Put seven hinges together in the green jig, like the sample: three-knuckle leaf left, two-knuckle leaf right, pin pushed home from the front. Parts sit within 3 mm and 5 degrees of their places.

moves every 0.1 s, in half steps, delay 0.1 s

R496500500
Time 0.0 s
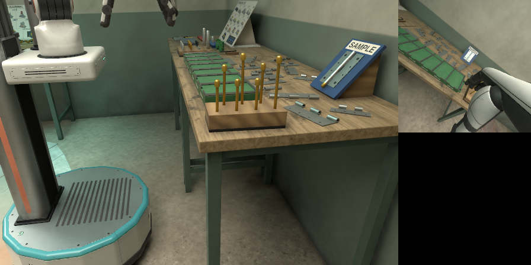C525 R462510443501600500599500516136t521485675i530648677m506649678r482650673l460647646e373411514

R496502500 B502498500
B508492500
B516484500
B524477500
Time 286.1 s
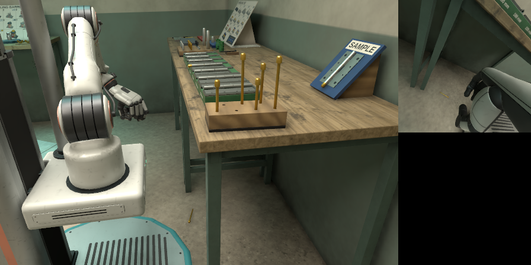C525 R419636570500600500598500482012t524543655i525591657m509562605r486557594l470556585e408516487

R500540498e500544502
R502540498e500544502
R502540498e500546502
R502542498e500548502
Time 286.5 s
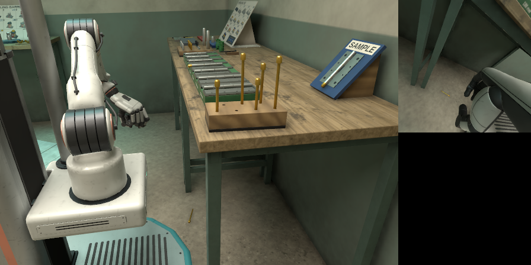C525 R419645570500600500598500482012t524543655i525591657m509562605r486557594l470556585e408526487

R500542500e500548502
R500546500e498550504
R500542500e500548502
R500542498e500546502
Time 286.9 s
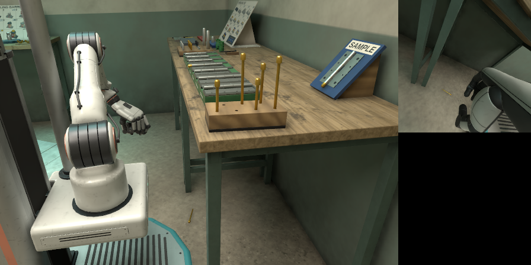C525 R419657570500600500598500482012t524543655i525591657m509562605r486557594l470556585e408538487

R500542498e500546502
R502544498e500548502
R502542500e500546502
R502540500e500546502
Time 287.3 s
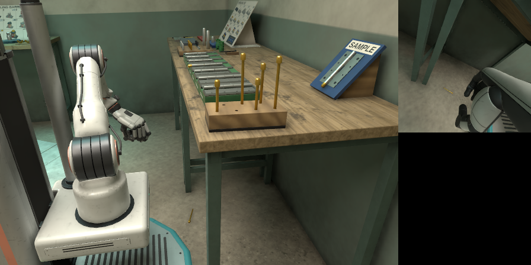C525 R419665570500600500598500482012t524543655i525591657m509562605r486557594l470556585e408545487

R500542500e500548502
R500544498e498548502
R500546498e498548502
R500542498e500546502
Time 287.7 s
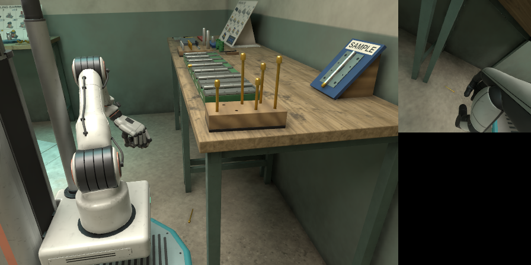C525 R419675570500600500598500482012t524543655i525591657m509562605r486557594l470556585e408555487

R500540500e500546502
R502542500e500546502
R502542500e500546502
R500540498e500544502
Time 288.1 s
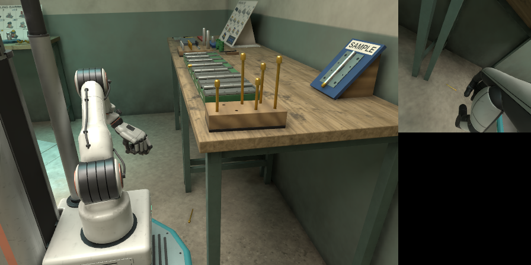C525 R419684570500600500598500482012t524543655i525591657m509562605r486557594l470556585e408565487

R500534498e500542500
R500526498e500538498
R500518500e500528500
R500512500
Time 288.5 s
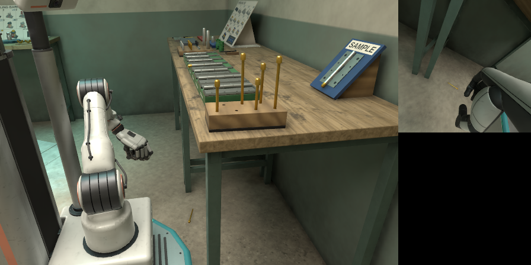C525 R419692570500600500598500482012t524543655i525591657m509562605r486557594l470556585e408574486

hold
hold
hold
hold
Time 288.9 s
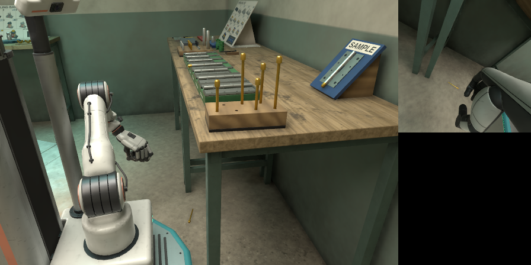C525 R419693570500600500598500482012t524543655i525591657m509562605r486557594l470556585e408575486

R516516491
R533534484
R551552477
R561562473
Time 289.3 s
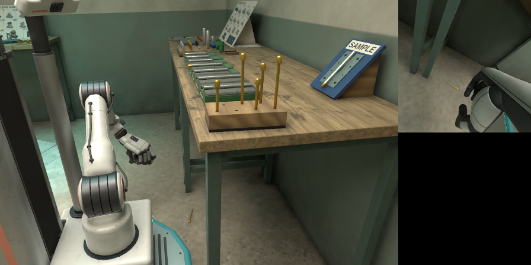C525 R423699568500600500598500482012t525543655i525591657m509562605r486557594l470556585e409575487

R568570466
R574574466
R574576466
R572576466
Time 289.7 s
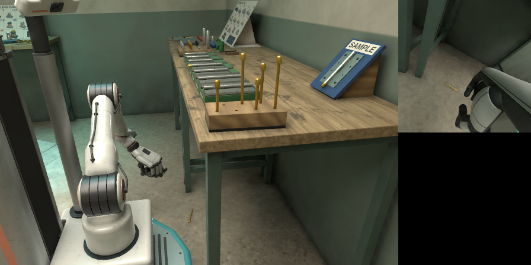C525 R438714561499600500598501482012t525543655i525591657m509562605r486557594l470556585e415577489

R572576464
R572574466
R574576466
R572578466500500498500
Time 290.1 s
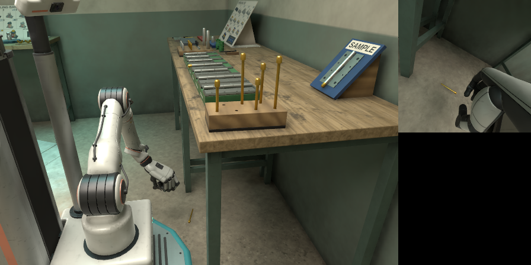C525 R454731554499600500598501482012t525543655i525591657m509562605r486557594l470556585e422582494

R570578466
R568576468
R570578468
R568578468
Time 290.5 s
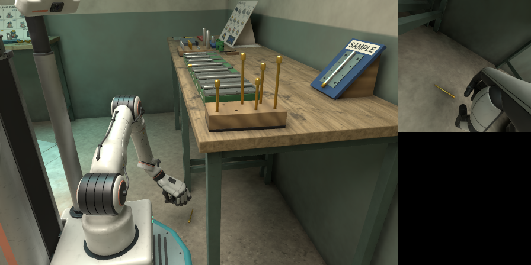C525 R469749546499600499598500482012t525543655i525591657m509562605r486557594l470556585e431592499

R558574471
R549564477
R533548486
R518532493
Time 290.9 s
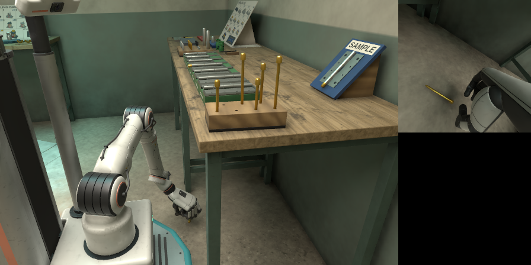C525 R481765540499600499598501482012t525543655i525591657m509562605r486557594l470556585e441606502

R508516500
hold
hold
hold
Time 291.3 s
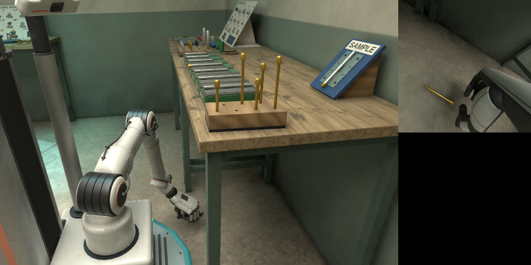C525 R483767540500600500598500482012t525543655i525591657m509562605r486557594l470556585e442608503

hold
hold
hold
R498498502
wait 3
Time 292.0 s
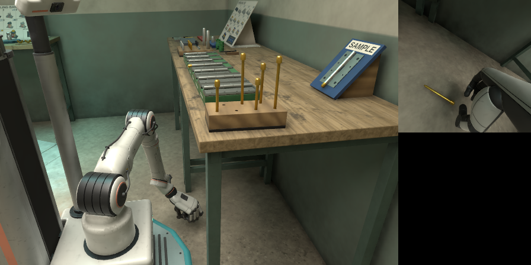C525 R482767541500600500598500482012t525543655i525591657m509562605r486557594l470556585e442608503

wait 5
R499506510
R499514520
R499522524
R499528520500498500500
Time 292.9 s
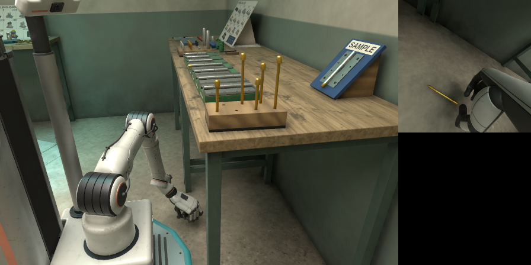C525 R482769543500600500598500482012t525543655i525591657m509562605r486557594l470556585e441610503

R499530514
R500528506
R500522500502500500500
R500516500
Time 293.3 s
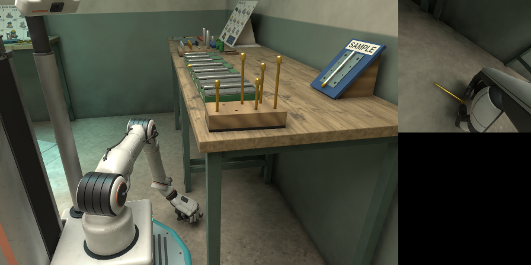C525 R482776546500600499599500483012t525543655i525591657m509562605r486557594l470556585e441618504

hold
hold
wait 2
R500502500
R500504500i500499500
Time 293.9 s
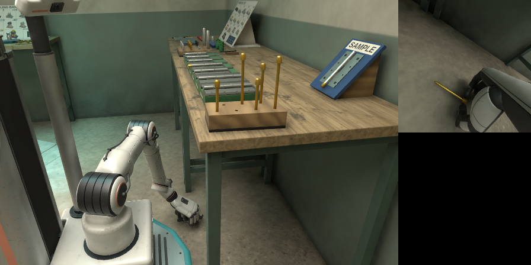C525 R482778546500600500599500483012t525543655i525591657m509562605r486557594l470556585e441620504

hold
hold
R500500502t500501499
R500500506
R500500506
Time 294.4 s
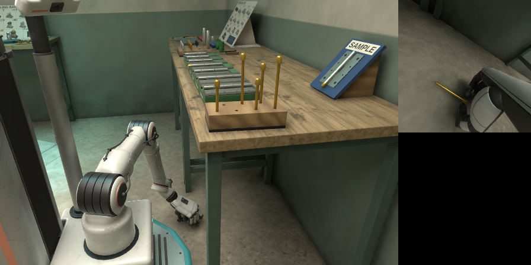C525 R482778546500600500598500483011t525543655i525590656m509562605r486557594l470556585e441620504

R500500504
hold
hold
Ri499500501
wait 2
R500500496
R498500492t500499501i500501501
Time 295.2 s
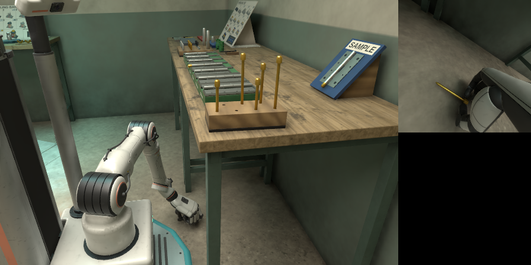C525 R482778547500600500598500483010t525544654i525589657m509562605r486557594l470556585e441621504

hold
R500502496
Ri499501500
Rt500505500i500495500
hold
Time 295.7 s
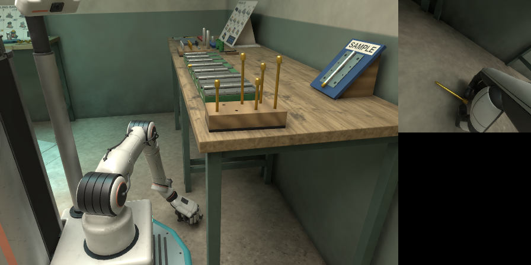C525 R482778546500600500599500483011t525543655i525589656m509562605r486557594l470556585e441620504

Rt500505500
Rt500503499i501495500
Rt500502500
Rt500502500i501495500
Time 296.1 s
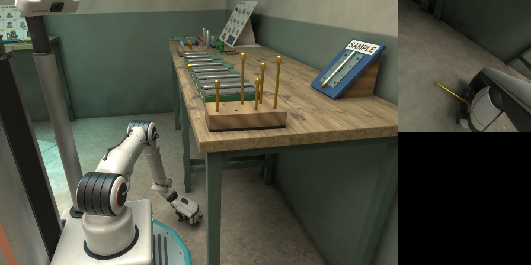C525 R482778546500600500599500483003t525549655i525585656m509562605r486557594l470556585e441620504

Rt500503500i500496500
Rt500504500i500496501
Rt500500499i499500500
Rt500501499i500498499m500500498r500500498l500500498
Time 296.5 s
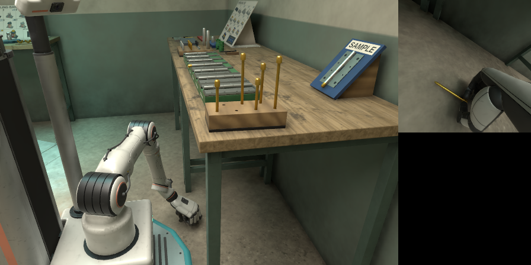C525 R482778546500600500598500483000t525551655i526581657m509562605r486557594l470556585e441620504

Rt500502498i500497498m500499495r500500496l501500496
Rt500503499r500500496
R498498500m500500495r500500496l501501496
R500492500m500500495r500500496l501501496
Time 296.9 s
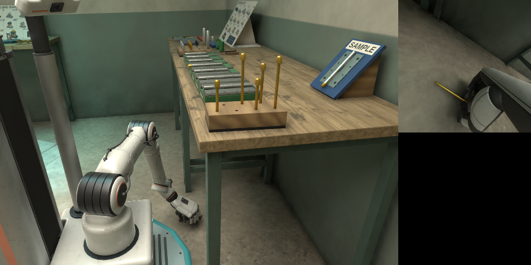C525 R482778546500600500598500483000t524551654i526580656m509561601r486557590l470556581e441620504

R500488500t500503499r500501496
R500484502i500497499m500500496r500501496l500501497
R500482502m500500496r500501496l500501497
R500478500
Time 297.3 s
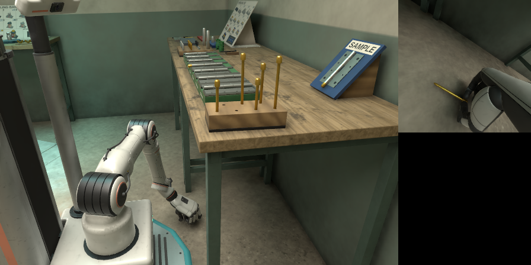C525 R482776546500600500599500483000t524551654i526580656m509561596r486558585l470557577e441618504

R500474500i501496499m500501497r500502498l500501498
R500470504
R502466506
R502462506
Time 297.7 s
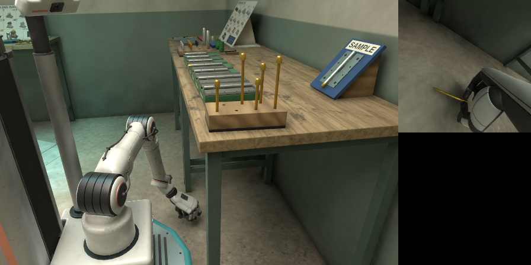C525 R482771547500600500599500483000t524551654i526579656m509562592r486559582l469559574e441614504

R500462508t501504499m500501500r499501499
R500464508
R501464510
R503466510
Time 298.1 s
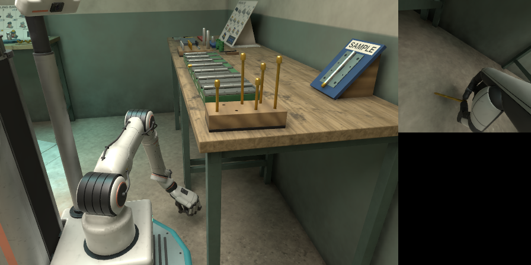C525 R482763548500600500599500483000t525552655i526579657m509563591r486560581l469559574e441607502

R503466512
R503470510
R500474508
R500478508
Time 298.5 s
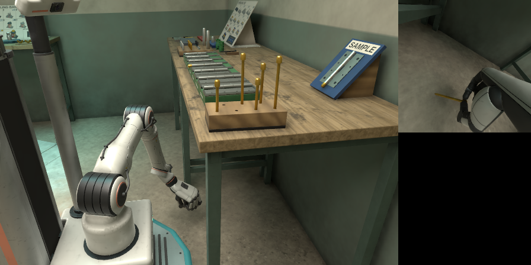C525 R483756550500600500599500483000t525552655i526579657m509563591r485560581l469559574e441602501

R500482508
R502482508
R502482506
R500484502
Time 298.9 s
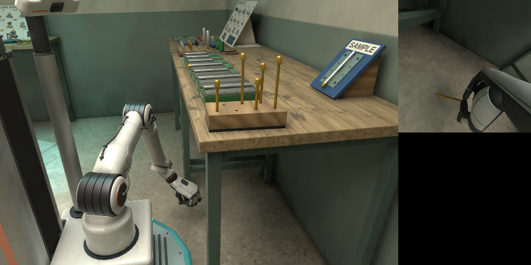C525 R483752552500600500599500483000t525552655i526579657m509563591r485560581l469559574e441600501

R500484500
R500480500
R500478500
R500480500
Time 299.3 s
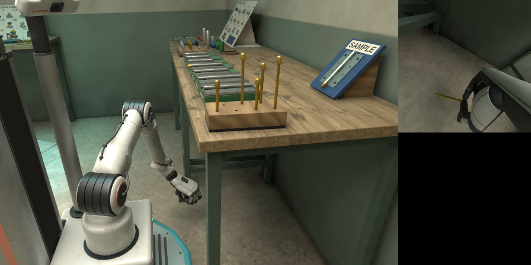C525 R483749552500600500599500483000t525552655i526579657m509563591r485560581l469559574e441597500

R500488498
hold
R500496500
hold
